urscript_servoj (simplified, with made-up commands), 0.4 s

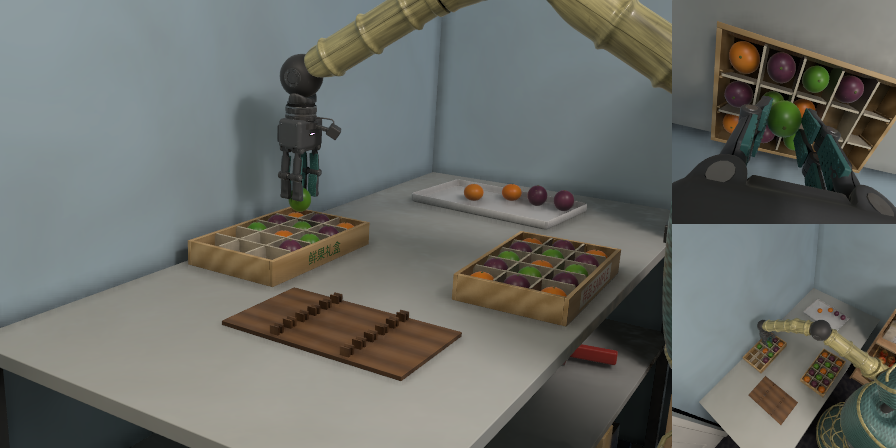R joints 127 -8 1 68 5 -58 10, 930 -107 912, 0 -1 -100, 9 100 -1, 41. Torso joints 542. Base. Camera 51 1333 1321, 46 -84 -28, -87 -49 3
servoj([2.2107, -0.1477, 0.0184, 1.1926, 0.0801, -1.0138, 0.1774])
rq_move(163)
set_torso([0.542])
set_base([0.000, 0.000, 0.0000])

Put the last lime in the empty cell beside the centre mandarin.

servoj([2.1639, -0.2300, 0.0457, 1.0846, 0.0972, -1.0651, 0.2483])
rq_move(170)
set_base([0.000, 0.000, 0.0002])
